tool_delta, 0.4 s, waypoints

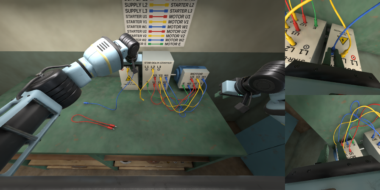R 389 340 323, 11 87 48, -97 0 22, 26. L -56 327 546, 1 87 50, -100 2 -1, 10. Base. Head 0 46. Camera 1347, 0 72 70, 100 0 0

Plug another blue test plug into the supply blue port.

R500500500 L501499500500501500515
